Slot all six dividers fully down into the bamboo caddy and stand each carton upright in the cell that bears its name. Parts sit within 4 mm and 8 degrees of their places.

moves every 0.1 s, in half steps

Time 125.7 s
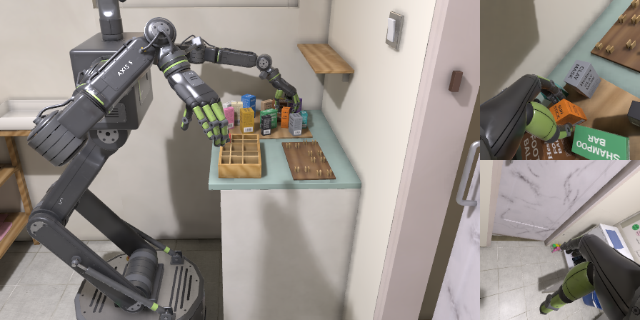C527 R480592458500600500580500441096t515488623i521606624m504606625r487607622l472604602e410586433 L547659672500600501403499526039t515480624i523427625m505426625r490460566l479461560e450599686

Lt501492500
hold
Lt500494500i499504500m500504500
Lt501492499i499506500m500505500
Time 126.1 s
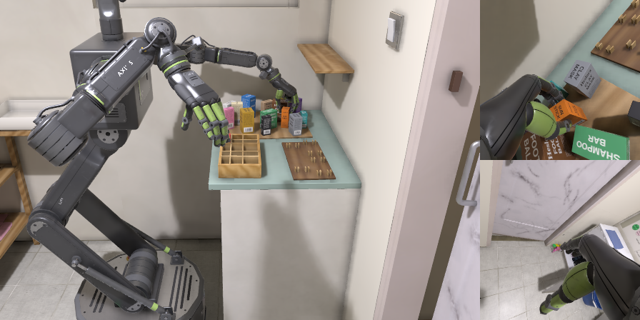C527 R480593458500600500580500441096t515488623i521606624m504606625r487607622l472604602e410586433 L547659672500600501403499526028t516475625i521432625m504432626r490460566l479461560e450599686

Lt501490498i499508500m500507499
Lt501488497i499509499m500507498
Lt501486496i499509498m501507497
Lt501484495i500508497
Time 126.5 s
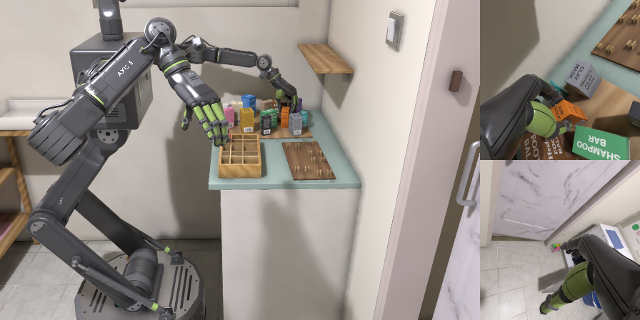C527 R480593458500600500580500440096t515488623i521606624m504606625r487607622l472604602e410586433 L547658672500600501403499526026t516475625i520434627m504434626r490460566l479461560e450599686

hold
hold
L496476492500504500500
L493454483500510500500
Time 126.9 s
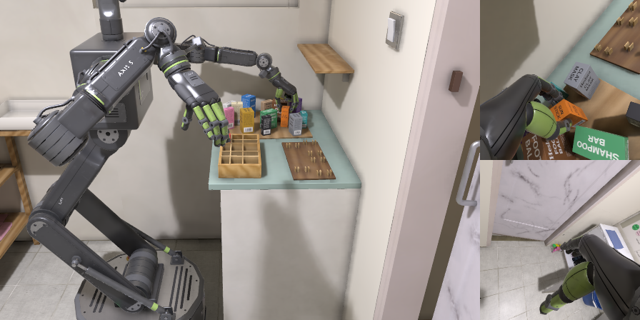C527 R480592458500600500580500441096t515488623i521606624m504606625r487607622l472604602e410586433 L547656671500600501404499528026t517474624i521433626m504434626r490460566l479461560e449599687

L487430464501518498500
L480418447500526500500
L470422433500534500500
L462436424500538500500e498478506
